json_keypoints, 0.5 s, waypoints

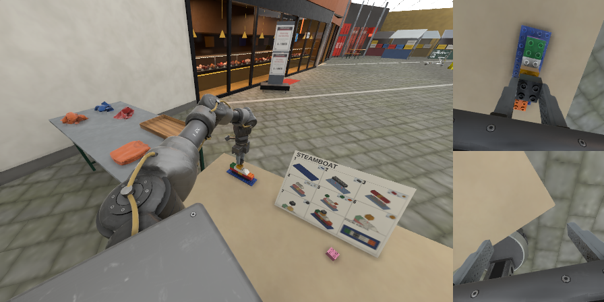R 487 -398 163, 0 0 -100, 0 -100 0, 110. L 550 608 119, 0 0 -100, 95 30 0, 31. Base. Head 56 36. Camera 99 73 695, 45 67 -59, 83 -55 0
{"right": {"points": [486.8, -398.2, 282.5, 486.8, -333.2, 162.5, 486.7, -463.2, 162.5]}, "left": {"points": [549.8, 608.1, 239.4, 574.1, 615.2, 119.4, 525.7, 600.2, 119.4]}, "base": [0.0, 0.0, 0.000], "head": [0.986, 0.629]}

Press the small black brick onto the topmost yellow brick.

{"right": {"points": [486.6, -398.3, 282.6, 486.5, -333.3, 162.7, 486.5, -463.3, 162.6]}, "left": {"points": [548.4, 607.9, 225.2, 569.8, 614.0, 105.5, 529.9, 601.6, 105.0]}}
